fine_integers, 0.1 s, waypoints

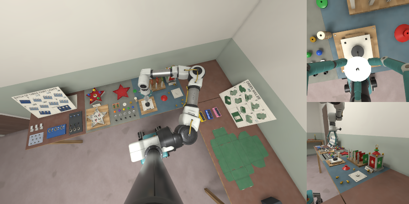R 438 -66 219, 0 0 -100, -66 -75 0, 48, tips 0 -31 199, 26 14 199, -27 15 199. Base. Camera 38 -22 1143, 35 -10 -93, -28 -96 0
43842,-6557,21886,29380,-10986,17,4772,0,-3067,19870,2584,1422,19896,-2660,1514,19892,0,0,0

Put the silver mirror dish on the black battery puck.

43756,-6611,20381,29372,-10985,6,3320,0,-1477,19524,651,182,19297,-683,150,19219,0,-6,1
